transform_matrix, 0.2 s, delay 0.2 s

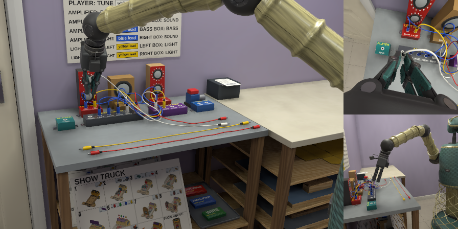R 1030 -125 158, 35 -17 -92, -61 -79 -9, 11. Base. Camera 131 739 503, 51 -79 -34, -83 -55 3
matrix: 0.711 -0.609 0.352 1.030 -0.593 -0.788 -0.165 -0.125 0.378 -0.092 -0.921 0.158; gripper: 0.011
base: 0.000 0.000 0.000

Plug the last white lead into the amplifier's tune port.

matrix: 0.745 -0.529 0.407 1.045 -0.468 -0.849 -0.247 -0.138 0.476 -0.006 -0.880 0.117; gripper: 0.000
